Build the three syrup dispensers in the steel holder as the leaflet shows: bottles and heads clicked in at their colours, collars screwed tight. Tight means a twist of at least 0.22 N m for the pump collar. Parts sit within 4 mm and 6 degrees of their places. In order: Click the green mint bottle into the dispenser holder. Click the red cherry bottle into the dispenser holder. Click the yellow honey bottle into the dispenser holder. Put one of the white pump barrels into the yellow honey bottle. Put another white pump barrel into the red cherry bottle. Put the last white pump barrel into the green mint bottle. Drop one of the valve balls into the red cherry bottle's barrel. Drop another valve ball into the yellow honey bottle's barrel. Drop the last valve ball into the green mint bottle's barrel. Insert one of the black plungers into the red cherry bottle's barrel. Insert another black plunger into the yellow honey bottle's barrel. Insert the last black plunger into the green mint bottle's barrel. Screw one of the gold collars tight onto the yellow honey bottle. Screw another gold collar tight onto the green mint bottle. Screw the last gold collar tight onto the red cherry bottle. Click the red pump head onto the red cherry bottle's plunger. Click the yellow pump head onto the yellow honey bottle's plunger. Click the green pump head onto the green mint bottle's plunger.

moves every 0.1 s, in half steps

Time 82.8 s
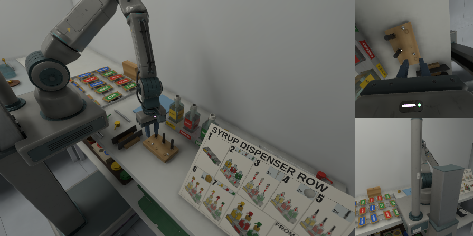C540 R480640384500600500418500442028e452512431

hold
hold
R500518500
R500538500
R501550498
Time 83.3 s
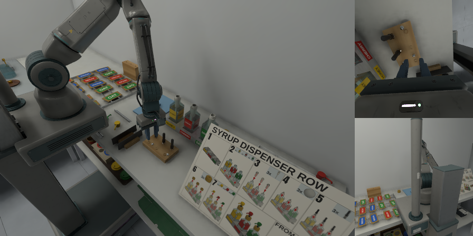C540 R480645384500600500418500442028e455515431

R503550499e534536494
R500544500e529534499
R500538500
R500528500
R500520500
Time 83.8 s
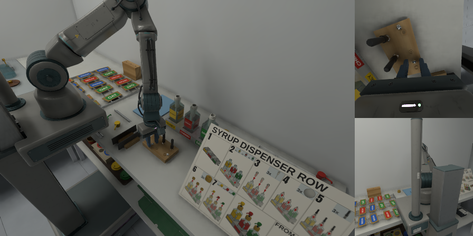C540 R480655384500600500418500442028e462523429

R500512500
R500508500
hold
hold
R500498500500500500471
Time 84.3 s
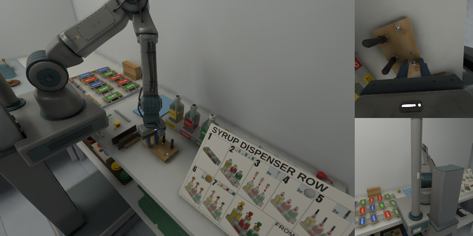C540 R480657384500600500418500442028e463525429

hold
hold
hold
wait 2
R501476503
R502448505
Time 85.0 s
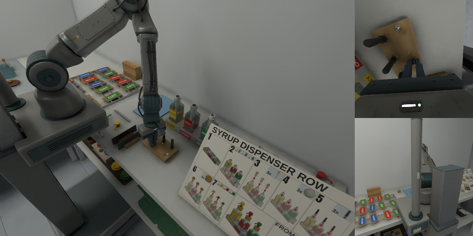C540 R480655384500600500418500442009e462523429

R507422512
R515408525e430442531
R526404539500498500500e424450543
R531408550e426462544
R538416560
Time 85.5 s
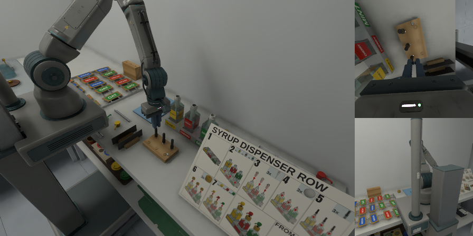C540 R485631392501600500419501442009e444509437

R543424567
R546430571
R549434574
R550438577e468504534
R551444580e476510533
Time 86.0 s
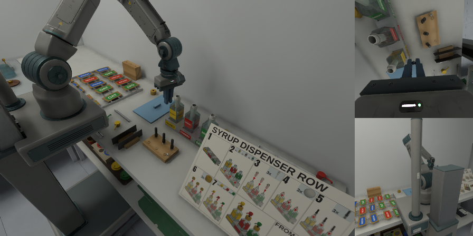C540 R497612411500600500419500442009e431506446

R550454577e485514526
R542466569e494516522
R532488549
R519510529
R509514513
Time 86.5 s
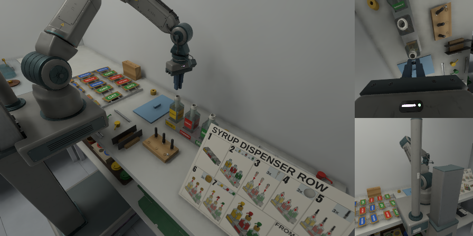C540 R506606426500600500419500442009e430511452

hold
hold
hold
R501516498
R501534498
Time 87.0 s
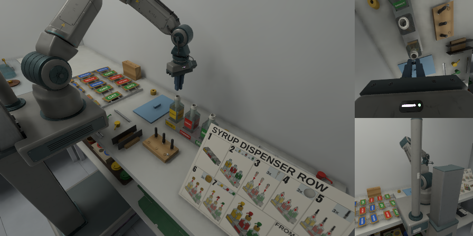C540 R507608427500600501419501442009e431512452

R501538498
R500532500
R500524500
R500518500
hold
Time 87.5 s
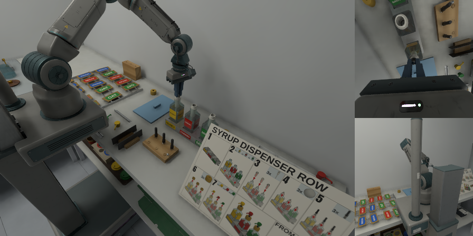C540 R507616427500600501419501442009e434515453

hold
hold
hold
R500500500500500500514
hold
hold
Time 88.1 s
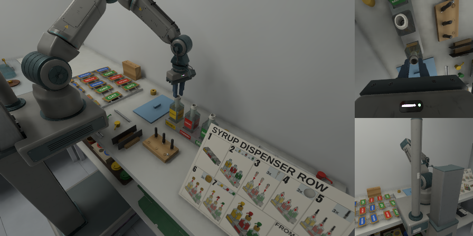C540 R507616427500600501419501442023e434515453

hold
R500498500
R499482497
R499468488500496500505
R492476461500490500500
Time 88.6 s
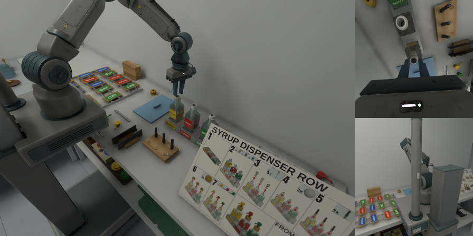C540 R507613426500600500420501441025e433513452

R489496430500486500500e513484473
R487518412500484500500
R484532408500484500500
R484538408500482500500
R484542408500482500500
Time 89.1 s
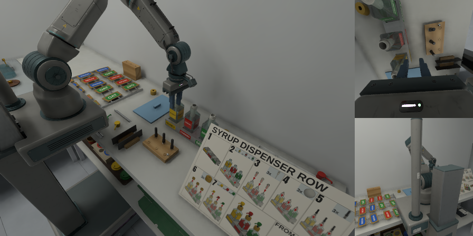C540 R503617404501600501429501429028e441510442

R486544409498482499500
R486544409498482499500e549512453
R485546411500482500500
R485546411500482500500
R487546421500484500500
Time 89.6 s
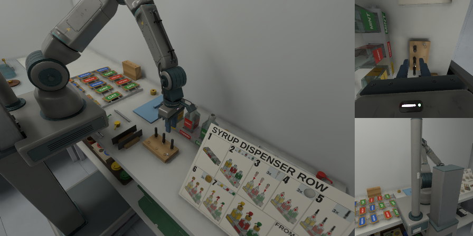C540 R500630380501600500442501419028e454512427

R489546435500486500500
R493540459500490500500
R496532476498494499500
R498518490
R499506497
